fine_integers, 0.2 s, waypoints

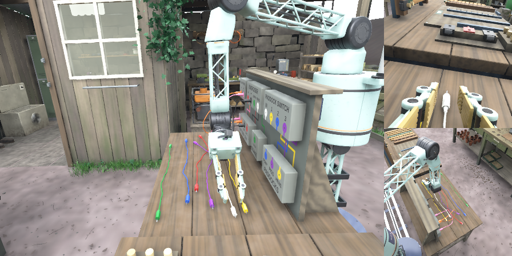R 648 520 52, -3 87 -50, 100 4 0, 37. Camera 757 1141 494, 2 -95 -32, -100 -1 -4
64774,51957,5219,-15516,-16055,-8922,3717

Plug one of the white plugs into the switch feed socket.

64698,52700,3619,-15394,-16157,-8880,2354
